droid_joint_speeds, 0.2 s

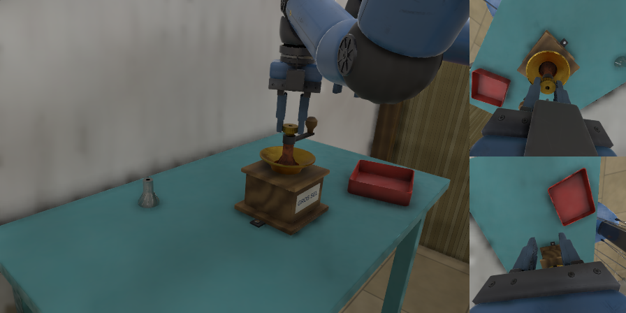R joints 2 23 91 0 -114 -104, 561 -228 233, 0 0 -100, -97 -22 0, 44. L joints -27 21 85 0 -106 162, 510 -5 187, 0 -1 -100, 71 71 0, 30. Torso joints 816. Base. Camera -11 501 391, 76 -55 -36, -57 -82 5

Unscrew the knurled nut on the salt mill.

[0.00, 0.00, -0.01, 0.00, 0.00, 0.00, 0.53, 0.00, 0.01, -0.01, 0.00, 0.00, 0.00, 0.57, 0.000, 0.000, 0.000, 0.00]
